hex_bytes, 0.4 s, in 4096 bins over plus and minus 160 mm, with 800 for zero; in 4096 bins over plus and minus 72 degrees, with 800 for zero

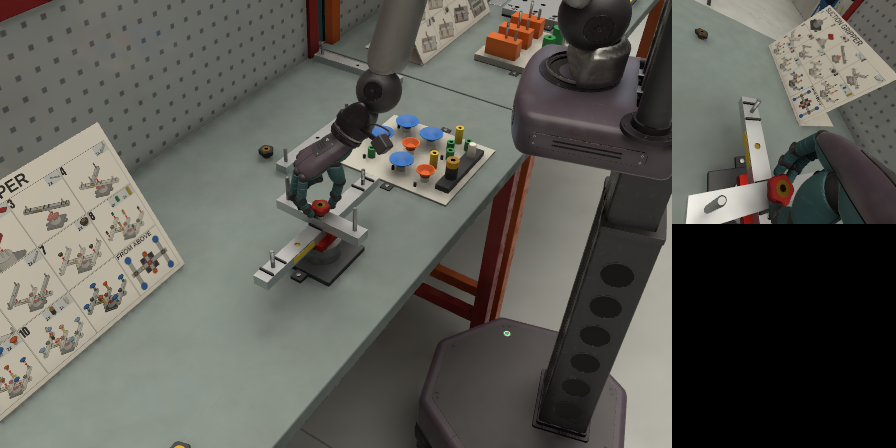R -33 786 960, 2 100 -2, -96 1 -28, 26, tips 11 24 124, 23 65 125, 6 65 124, -10 41 57, -22 41 51. Base. Camera 909, 0 65 76, 100 0 0

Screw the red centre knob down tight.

7FF8088037F8800CCCE308107FC7FF800800800800800800800800800800800800800800800
